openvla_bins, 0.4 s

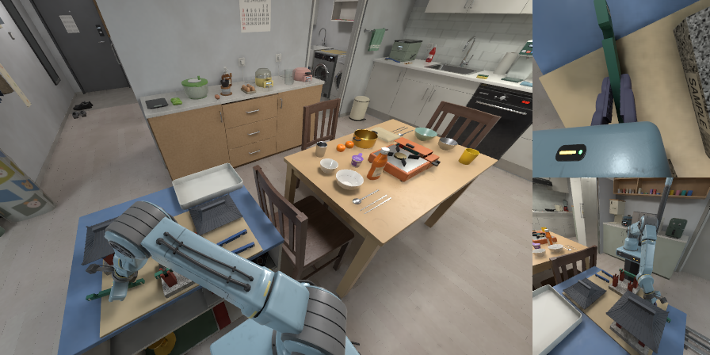R -548 402 726, -56 74 37, -33 -61 72, 11. Base. Camera 810, 0 -76 -65

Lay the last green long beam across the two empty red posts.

143 86 104 128 125 125 0 128 128 128
